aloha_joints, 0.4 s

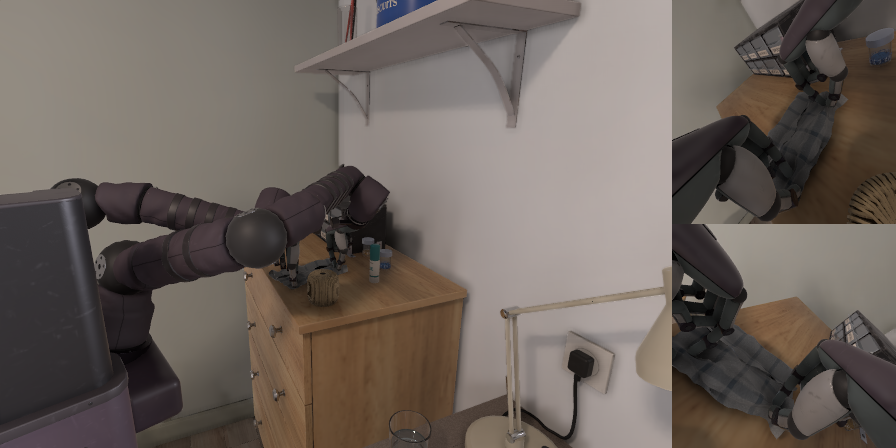R joints -12 -68 -61 97 -37 73 -61, -30 -696 28, 9 -3 -100, 99 -9 9, 0, tips 15 33 141, 15 47 142, 7 37 66, -9 37 57, -23 35 52. L joints -85 82 47 60 -85 74 102, -24 -560 16, -2 -8 -100, -79 62 -3, 2, tips 15 -28 140, 15 -55 141, 7 -35 79, -9 -32 70, -23 -31 63. Torso joints 497. Camera -785 -61 410, 74 -62 -26, -64 -77 0
[-1.481, 1.431, 0.821, 1.054, -1.476, 1.289, 1.783, 0.01, 0.015, -0.028, 0.140, 0.015, -0.055, 0.141, 0.007, -0.035, 0.079, -0.009, -0.032, 0.070, -0.023, -0.031, 0.063, -0.208, -1.180, -1.059, 1.691, -0.642, 1.271, -1.060, 0.00, 0.015, 0.033, 0.141, 0.015, 0.047, 0.142, 0.007, 0.037, 0.066, -0.009, 0.037, 0.057, -0.023, 0.035, 0.052, 0.497]

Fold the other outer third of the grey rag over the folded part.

[-1.479, 1.436, 0.816, 1.055, -1.478, 1.284, 1.784, 0.01, 0.015, -0.036, 0.140, 0.016, -0.045, 0.141, 0.007, -0.035, 0.079, -0.009, -0.032, 0.070, -0.023, -0.032, 0.062, -0.211, -1.158, -1.066, 1.692, -0.651, 1.273, -1.047, 0.00, 0.017, 0.053, 0.134, 0.019, 0.028, 0.132, 0.006, 0.037, 0.066, -0.009, 0.037, 0.057, -0.023, 0.035, 0.052, 0.497]
